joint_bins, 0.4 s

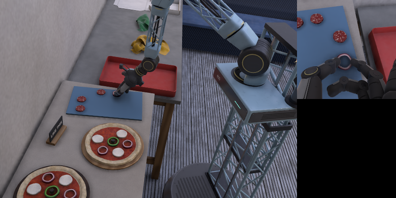R joints 39 54 2 124 -8 -32 88, 583 -367 41, 50 -26 -83, -47 -88 0, 26, tips 0 -29 176, 30 128 154, 0 20 179, -30 -25 119. Torso joints 711. Camera 908 1061 1162, -26 -74 -62, -96 24 12

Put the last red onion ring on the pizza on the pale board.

128 128 128 128 128 128 128 15 128 131 127 128 128 128 128 124 127 128 128 128 128
